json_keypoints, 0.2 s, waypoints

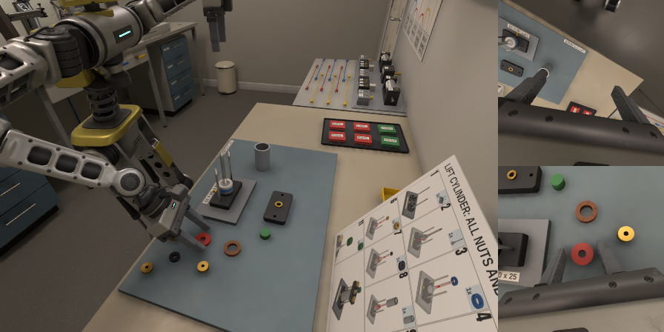R 394 -460 30, 62 0 -79, -1 -100 0, 51. L 403 -26 359, 0 0 -100, 0 100 0, 110. Base. Camera 553 -843 526, -8 80 -60, 100 7 -5
{"right": {"points": [320.0, -459.2, 125.0, 394.1, -423.8, 30.5, 393.6, -495.3, 30.4]}, "left": {"points": [402.6, -26.1, 478.8, 402.6, 38.9, 358.8, 402.7, -91.1, 358.8]}, "base": [0.0, 0.0, 0.000]}

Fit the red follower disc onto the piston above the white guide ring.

{"right": {"points": [320.2, -460.2, 124.0, 394.3, -428.3, 29.5, 393.9, -492.8, 29.4]}}
